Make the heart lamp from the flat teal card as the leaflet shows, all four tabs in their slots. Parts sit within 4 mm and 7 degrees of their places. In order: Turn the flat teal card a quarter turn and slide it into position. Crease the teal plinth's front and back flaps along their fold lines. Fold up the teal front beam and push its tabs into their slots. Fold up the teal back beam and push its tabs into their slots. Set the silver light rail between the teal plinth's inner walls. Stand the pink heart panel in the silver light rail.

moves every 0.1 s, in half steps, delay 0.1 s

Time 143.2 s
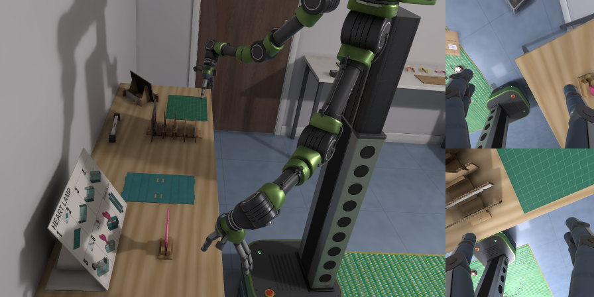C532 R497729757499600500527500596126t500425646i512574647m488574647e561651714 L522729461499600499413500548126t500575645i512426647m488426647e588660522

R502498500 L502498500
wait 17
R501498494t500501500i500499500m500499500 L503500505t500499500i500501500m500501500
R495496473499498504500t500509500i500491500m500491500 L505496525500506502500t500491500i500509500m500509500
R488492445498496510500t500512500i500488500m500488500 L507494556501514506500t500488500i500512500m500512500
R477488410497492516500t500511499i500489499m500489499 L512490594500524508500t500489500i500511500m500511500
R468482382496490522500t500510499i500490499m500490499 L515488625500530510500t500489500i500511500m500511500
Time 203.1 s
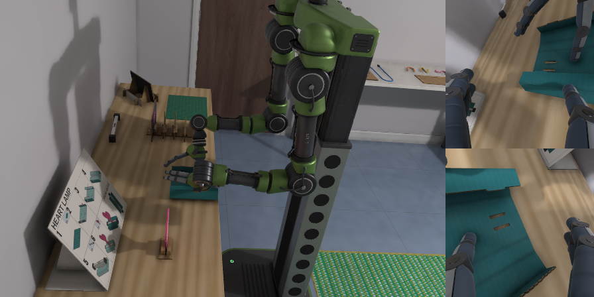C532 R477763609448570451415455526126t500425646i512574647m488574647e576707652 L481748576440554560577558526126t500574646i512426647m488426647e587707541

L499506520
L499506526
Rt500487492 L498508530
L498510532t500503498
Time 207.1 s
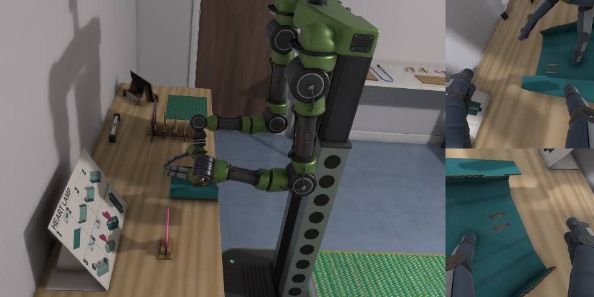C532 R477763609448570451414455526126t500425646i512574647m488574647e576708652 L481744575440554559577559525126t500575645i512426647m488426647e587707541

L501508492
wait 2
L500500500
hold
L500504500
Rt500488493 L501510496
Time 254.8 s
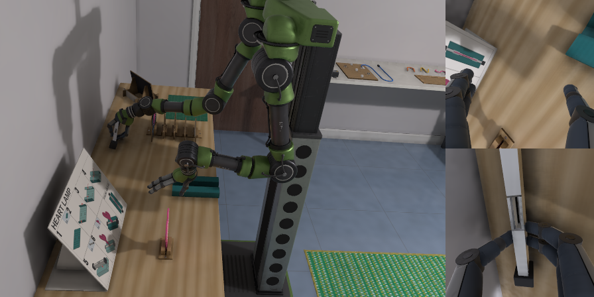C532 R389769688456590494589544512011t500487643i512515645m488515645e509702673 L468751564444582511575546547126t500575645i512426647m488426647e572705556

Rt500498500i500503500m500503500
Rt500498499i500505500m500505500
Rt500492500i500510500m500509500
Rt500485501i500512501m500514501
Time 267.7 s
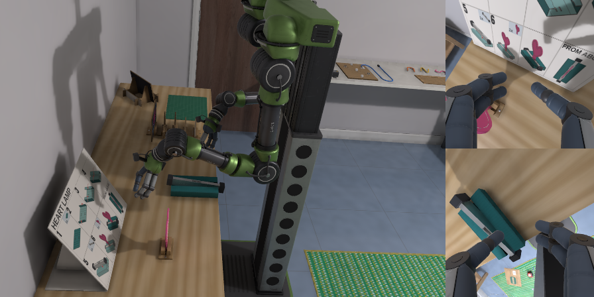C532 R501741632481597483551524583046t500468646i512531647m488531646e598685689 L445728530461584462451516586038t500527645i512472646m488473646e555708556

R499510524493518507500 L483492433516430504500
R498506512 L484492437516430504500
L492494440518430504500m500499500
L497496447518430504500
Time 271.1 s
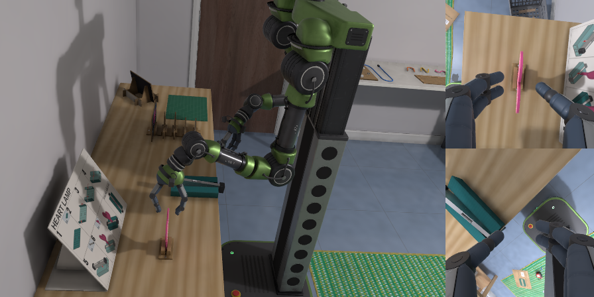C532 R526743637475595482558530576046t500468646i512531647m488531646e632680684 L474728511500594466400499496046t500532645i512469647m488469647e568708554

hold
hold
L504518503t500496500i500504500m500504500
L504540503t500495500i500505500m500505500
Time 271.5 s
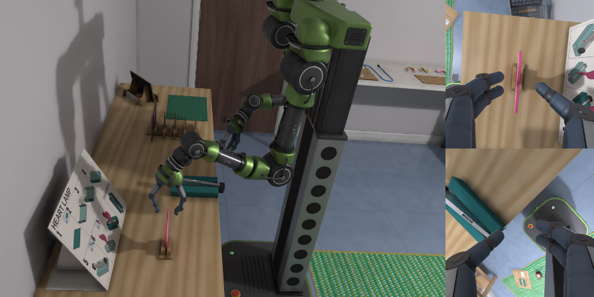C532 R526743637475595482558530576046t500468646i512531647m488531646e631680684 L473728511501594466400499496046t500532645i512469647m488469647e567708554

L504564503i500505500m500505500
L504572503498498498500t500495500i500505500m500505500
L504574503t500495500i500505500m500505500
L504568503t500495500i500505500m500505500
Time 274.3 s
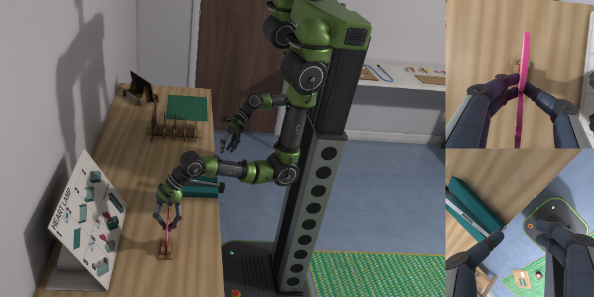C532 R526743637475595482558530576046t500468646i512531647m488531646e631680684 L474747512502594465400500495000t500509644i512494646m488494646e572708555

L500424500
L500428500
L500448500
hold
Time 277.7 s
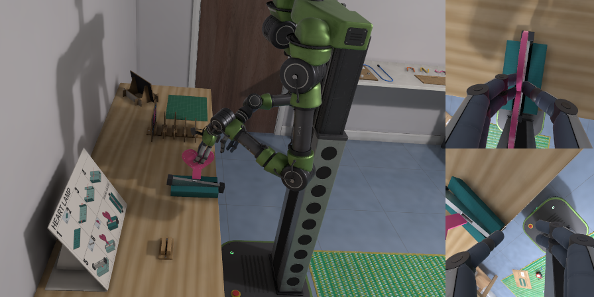C532 R526743637475595482558530576046t500468646i512531647m488531646e631680684 L495736601467593487489509599000t500509644i512493646m488493646e586707547

R431504445514466498500 L519500414
R413506428518458498500 L525500390
R400506418519458496500 L528500383
R396504414519458496500 L526500391
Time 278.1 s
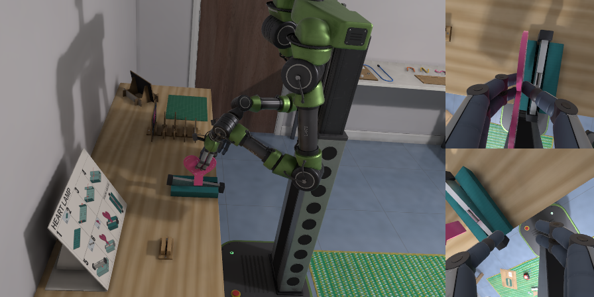C532 R515744629479597485543523588046t500468646i512531647m488531646e617691685 L498736587467593488489509599000t500509644i512493646m488493646e594705546

R394504414517462496500 L522500410
R394506415516462498500 L515498431
R396510416516464498500 L509498459
R398514418516462498500
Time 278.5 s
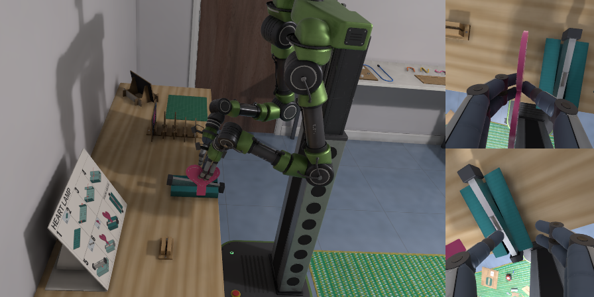C532 R498745615484598491522513597046t500468646i512531647m488531646e590704677 L501736572467593488489509599000t500509644i512493646m488493646e605702551

R407520423514464498500 L503500494
R420528433512466498500
R438532450512470500500
R456532464510476499500
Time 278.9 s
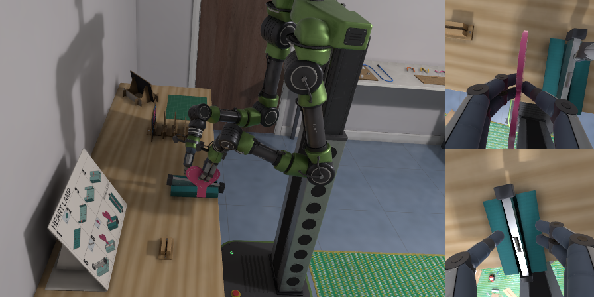C532 R482749602486599497502504600046t500468646i512531647m488531646e567708665 L501736571467593487489509599000t500509644i512493646m488493646e606702552

R477522479506484501500
hold
hold
hold
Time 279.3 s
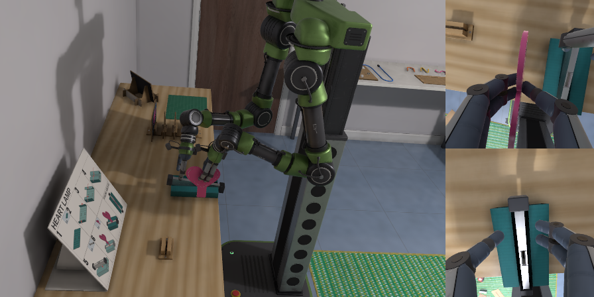C532 R478753599486599499493500600046t500468646i512531647m488531646e558707660 L502736571467593487489509599000t500509644i512493646m488493646e606702552

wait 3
R502498502 Lt500477487i500522487m500523487
hold
hold
R504512503t500508500i500492500m500492500
R505526505t500512500i500488500m500488500
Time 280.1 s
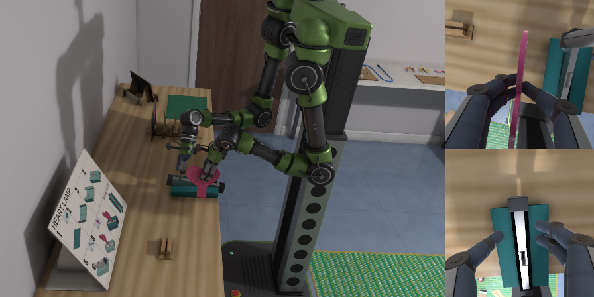C532 R478753599486599499493500600045t500468646i512530647m488531647e558707661 L502736571467593487489509599000t500509644i512494646m488494646e606702552

R505536505t500512500i500488500m500488500
R504536503t500512500i500488500m500488500
R504528501t500503499i500498499m500498499
R502520500t500512495i500490497m500491497
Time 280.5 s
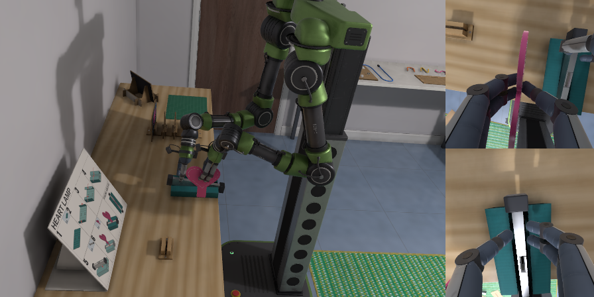C532 R478758599486599499493500600016t500483646i512516647m488516647e559708661 L502736571467593487489509599000t500509644i512494646m488494646e606702552

R502512500t500503500i500497500m500497500
Rt500510497i500492498m500492498
Rt500520491i500484494m500485494
Rt500526485i500478490m500479490
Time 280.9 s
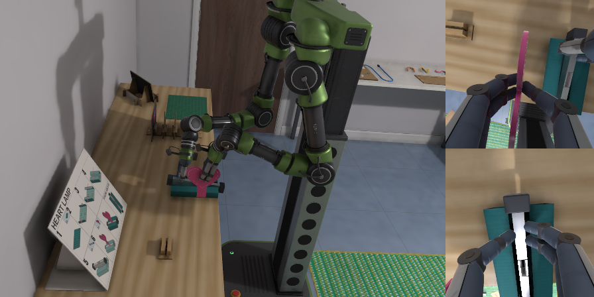C532 R479760599486599499493500600011t500486645i512514646m488514646e559708661 L502736571467593487489509599000t500509644i512494646m488494646e606702552

Ri500479490
Ri500478490
Rt500524487
Rm500479490
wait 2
R502500502500500502500
R500500502
R498498502
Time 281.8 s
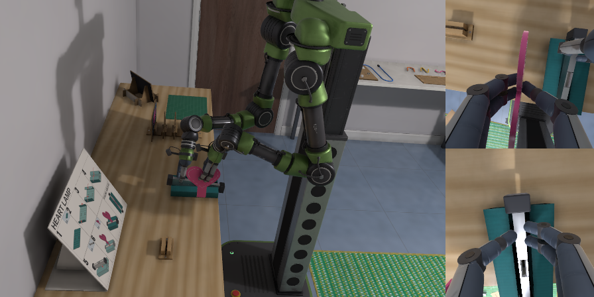C532 R479760599486599499493500600010t500487643i512514646m488514646e559708661 L502736571467593487489509599000t500509644i512494646m488494646e606702552

R494498501500500502500
hold
R496498501
hold
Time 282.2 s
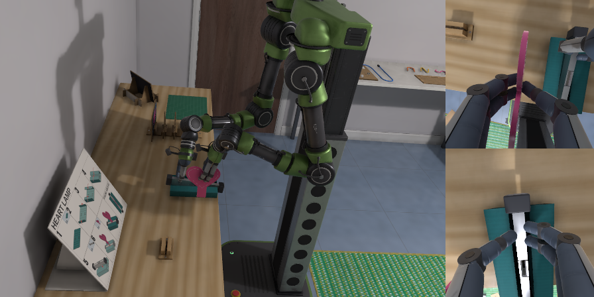C532 R478760599485599499493500600010t500488643i512514646m488514646e559708661 L502736571467593487489509599000t500509644i512494646m488494646e606702552

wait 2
R502494500
R502490500
R502486500
R500484500
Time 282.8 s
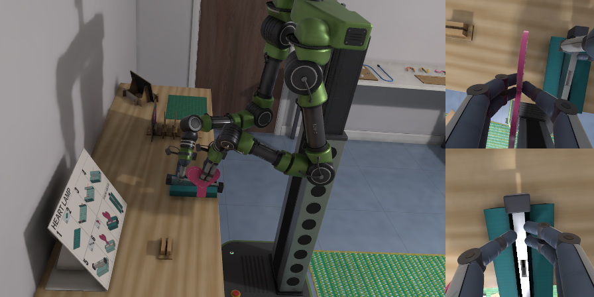C532 R477759599485599499493500600010t500488643i512514646m488514646e559708661 L502736571467593487489509599000t500509644i512494646m488494646e606702552

R498488500
R494492501
hold
hold
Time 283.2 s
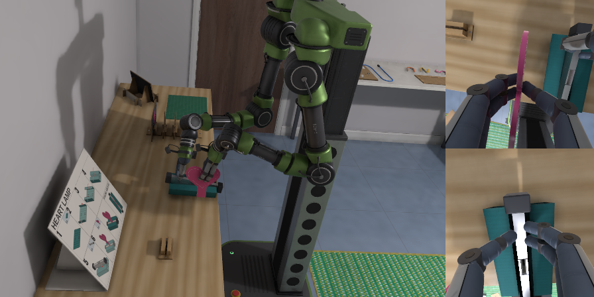C532 R477758599485599499493500600010t500488643i512514646m488514646e559708661 L502736571467593487489509599000t500509644i512494646m488494646e606702552

hold
hold
L505498523506502501500
L506500547510502501500
Rt500523488i500478489 L508502576518502500500
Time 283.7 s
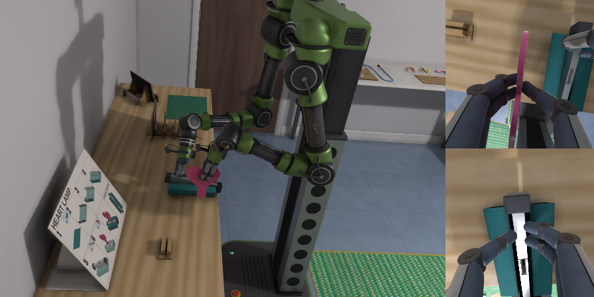C532 R476758599485599499493500600010t500488643i512514646m488514646e558707661 L502736571467593488489509599000t500509644i512494646m488494646e606702552

L508506590520502501500
L508514580518502500500
L506522559514502502500
L506524533
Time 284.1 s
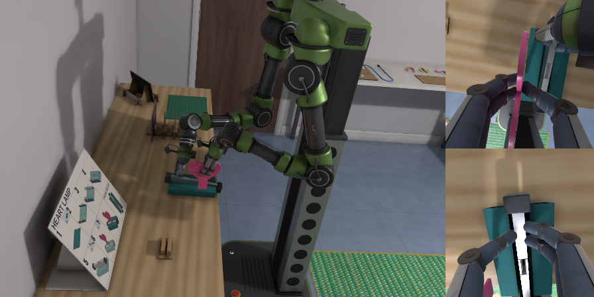C532 R476758599485599499493500600010t500487644i512514646m488514646e558707661 L502737584466594497490499600000t500509644i512494646m488494646e605702547

L504522515
L503518504
L502514500
hold
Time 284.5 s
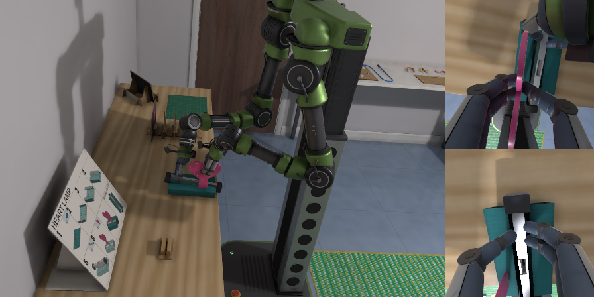C532 R476758599485599499493500600010t500487644i512514646m488514646e558707661 L503741589466594501491496599000t500509644i512494646m488494646e605702545

L502504500
Lt500478488i500523487m500523486
hold
hold
hold
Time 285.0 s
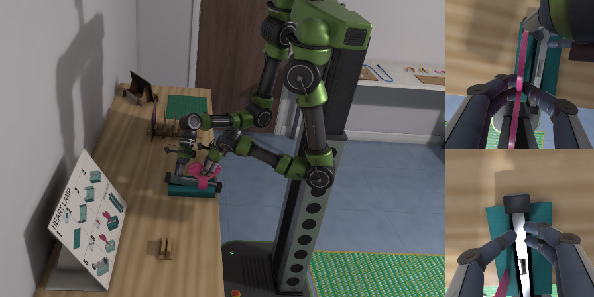C532 R476758599485599499493500600010t500487644i512514646m488514646e558707661 L503742589466594501491496599000t500509644i512494646m488494646e605702545

hold
L504500501
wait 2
R498498500
R494498499
R492498497
R492496497
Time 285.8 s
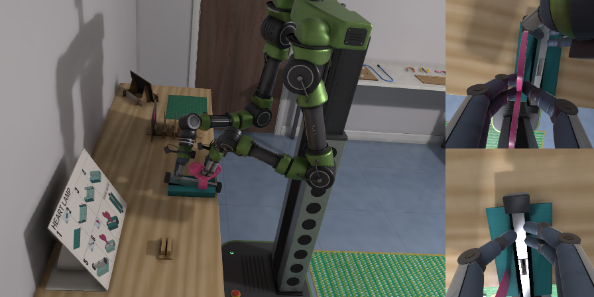C532 R476758599485599499493500600010t500487644i512514646m488514646e558707660 L503742589466594501491496599000t500509644i512494646m488494646e605702545

hold
hold
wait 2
R498500502500500498500
R496502501
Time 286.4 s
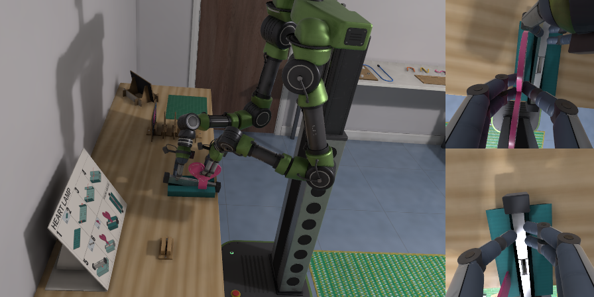C532 R475757599485599499493500600010t500487644i512514646m488514646e557707660 L503742589465594501491496599000t500509644i512494646m488494646e606702545

R494506501501500494500
R496508499501502492500
R496512499501502490500
R494512499502500488500
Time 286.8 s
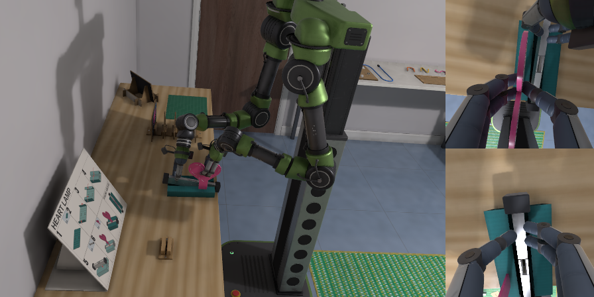C532 R474759599487599499493500600010t500487644i512514646m488514646e555707659 L503742588466594501491496599000t500509644i512494646m488494646e606702545

R496514501500500488500i500478489m500478489
R496514501500500488500
R498512502499500490500
R498510500501500492500
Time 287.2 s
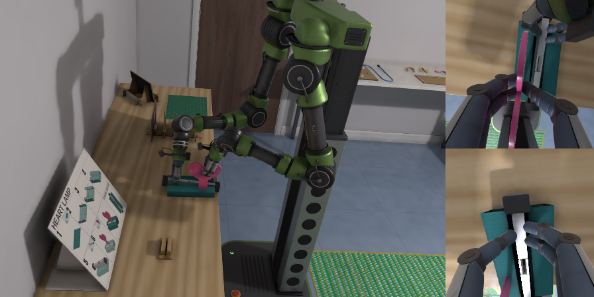C532 R473761599494600499494500600010t500487644i512514646m488514646e552706657 L503742588466594501491496599000t500509644i512494646m488494646e605702545

R500506500
R502502500
hold
hold
